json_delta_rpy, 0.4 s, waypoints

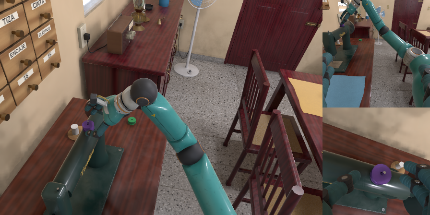R 636 -465 265, 69 -7 -72, 23 -92 31, 63, tips 0 -33 145, 12 49 147, -12 45 148. L 371 107 273, 0 -99 -15, -100 0 -2, 126, tips 0 75 145, 12 -74 147, -12 -74 147. Camera 396 41 803, 4 -77 -64, -98 -15 11

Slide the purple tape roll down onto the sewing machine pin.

{"right": {"position": {"x": -51.0, "y": -4.0, "z": 29.6}, "rotation": {"roll": 8.0, "pitch": -1.1, "yaw": -3.7}, "grip": 0.71, "thumb": {"thumb_x": 0.0, "thumb_y": -18.6, "thumb_z": -0.1}, "index": {"index_x": 0.0, "index_y": 9.1, "index_z": -0.1}, "middle": {"middle_x": 0.0, "middle_y": 7.0, "middle_z": -2.0}}, "left": {"position": {"x": 0.0, "y": 0.2, "z": -0.1}}}
